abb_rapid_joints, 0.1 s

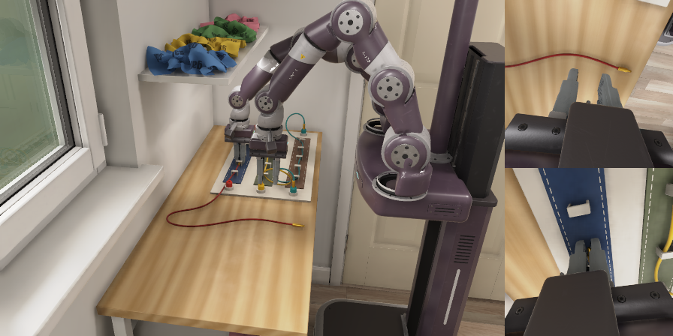R joints 0 38 30 70 0 42 91, 526 -188 24, 0 0 -100, -100 2 0, 8. L joints -11 20 4 120 0 35 -80, 392 127 129, 0 0 -100, -100 1 0, 30. Torso joints 650. Base. Camera 271 1200 713, 13 -88 -46, -99 -15 0
T_ROB_R: MoveAbsJ [-0.2,38.0,29.8,70.0,-0.3,42.3,91.4], vmax, fine, tool0;
T_ROB_R: g_MoveTo 7.6;
T_ROB_L: MoveAbsJ [-10.6,19.7,4.4,120.4,0.1,35.3,-80.0], vmax, fine, tool0;
T_ROB_L: g_MoveTo 29.6;
Set_torso [649.9];
Set_base [0.0,0.0,0.0];

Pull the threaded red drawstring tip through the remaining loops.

T_ROB_R: MoveAbsJ [0.3,38.0,29.9,70.1,-0.3,42.2,90.9], vmax, fine, tool0;
T_ROB_R: g_MoveTo 0.0;
T_ROB_L: MoveAbsJ [-10.6,19.7,4.4,120.5,0.1,35.2,-80.0], vmax, fine, tool0;
Set_base [-0.1,-0.1,0.0];
